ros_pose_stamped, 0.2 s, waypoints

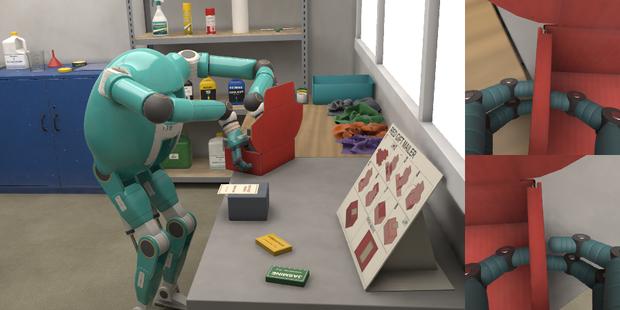R 551 -122 820, 52 -11 -85, -16 -99 4, 8, tips 0 -14 128, 12 14 126, -12 7 129. L 587 100 819, 60 -3 -80, -12 -99 -6, 4, tips 0 12 129, 12 -10 129, -12 -9 131. Base. Camera 1409 -1761 1463, -47 83 -30, 88 48 -4
right_pose: {position: {x: 0.5515, y: -0.1216, z: 0.8203}, orientation: {x: 0.958, y: -0.071, z: 0.274, w: 0.039}}
right_gripper: {position: 0.0078}
right_thumb: {thumb_x: 0.0000, thumb_y: -0.0144, thumb_z: 0.1278}
right_index: {index_x: 0.0115, index_y: 0.0139, index_z: 0.1263}
right_middle: {middle_x: -0.0115, middle_y: 0.0073, middle_z: 0.1289}
left_pose: {position: {x: 0.5872, y: 0.1002, z: 0.8185}, orientation: {x: -0.945, y: 0.067, z: -0.319, w: 0.007}}
left_gripper: {position: 0.0039}
left_thumb: {thumb_x: 0.0000, thumb_y: 0.0115, thumb_z: 0.1288}
left_index: {index_x: 0.0115, index_y: -0.0099, index_z: 0.1291}
left_middle: {middle_x: -0.0115, middle_y: -0.0090, middle_z: 0.1314}
base: {forward: 0.0000, left: 0.0000, turn_left: 0.000}

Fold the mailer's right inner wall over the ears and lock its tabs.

right_pose: {position: {x: 0.5523, y: -0.1172, z: 0.8194}, orientation: {x: 0.958, y: -0.071, z: 0.274, w: 0.036}}
right_gripper: {position: 0.0000}
right_thumb: {thumb_x: 0.0000, thumb_y: -0.0029, thumb_z: 0.1220}
right_index: {index_x: 0.0115, index_y: 0.0094, index_z: 0.1253}
right_middle: {middle_x: -0.0115, middle_y: -0.0110, middle_z: 0.1195}
left_pose: {position: {x: 0.5874, y: 0.1016, z: 0.8048}, orientation: {x: -0.939, y: 0.066, z: -0.337, w: 0.011}}
left_gripper: {position: 0.0000}
left_thumb: {thumb_x: 0.0000, thumb_y: -0.0051, thumb_z: 0.1164}
left_index: {index_x: 0.0115, index_y: 0.0007, index_z: 0.1216}
left_middle: {middle_x: -0.0115, middle_y: 0.0099, middle_z: 0.1195}
base: {forward: 0.0000, left: 0.0001, turn_left: 0.000}
